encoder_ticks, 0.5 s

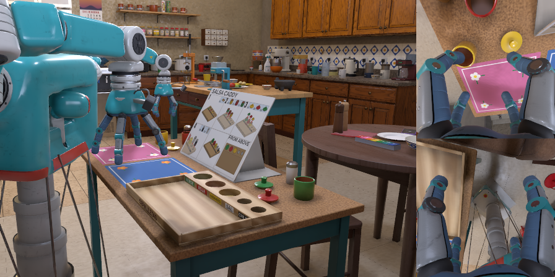R joints 96 78 -76 129 -73 85 71, 353 -249 986, 1 1 -100, -100 0 -1, 126, tips 0 -73 123, 72 0 123, 0 72 123, -72 0 123. L joints 53 127 -76 108 -65 66 -32, 253 620 929, -1 -1 -100, 92 -39 0, 81, tips 0 48 123, 47 0 123, 0 -47 123, -47 0 123. Torso joints 384. Base. Camera 582 -1018 1183, -8 97 -21, 100 9 1
3138,2935,1182,3520,1219,3011,2859,126,0,-73,123,72,0,123,0,72,123,-72,0,123,2654,3493,1185,3274,1304,2800,1685,81,0,48,123,47,0,123,0,-47,123,-47,0,123,384,0,0,2048

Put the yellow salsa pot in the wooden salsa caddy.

3138,2935,1182,3520,1219,3011,2859,126,0,-73,123,72,0,123,0,72,123,-72,0,123,2604,3454,1089,3179,1336,2696,1686,82,0,47,123,48,0,123,0,-48,123,-48,0,123,384,0,0,2048
